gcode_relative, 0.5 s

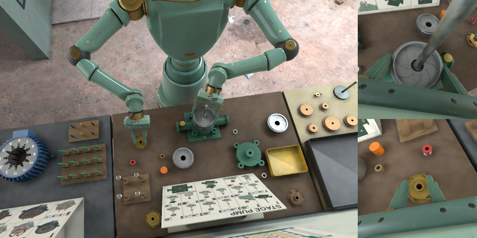R 580 -307 42, 71 -6 -70, -8 -100 1, 38. L 532 4 112, 61 -35 -71, -49 -87 0, 96. Base. Camera 896 -145 1078, -36 3 -93, 14 99 -2

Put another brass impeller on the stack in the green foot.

T1 G91 G1 X0.6 Y-0.1 Z-14.8 A0.0 B0.1 C-0.5 S38.1
T2 G91 G1 X-0.3 Y0.2 Z-9.9 A0.4 B-0.3 C-0.4 S85.9
